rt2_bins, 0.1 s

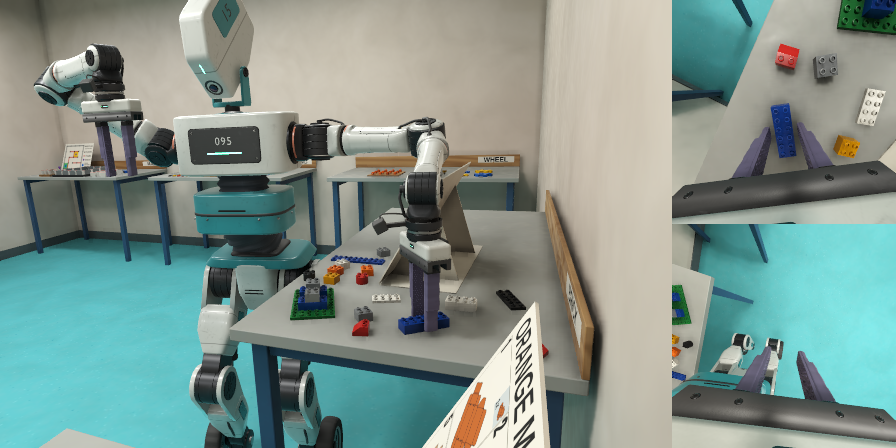R 319 -191 313, 0 0 -100, 0 -100 0, 48. L 444 531 20, 0 0 -100, -89 -45 0, 48. Base. Camera 1298 553 411, -95 -21 -22, -21 98 -5

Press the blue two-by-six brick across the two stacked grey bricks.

0 128 128 128 128 128 128 160 128 128 128 128 128 128 238 128 128 128
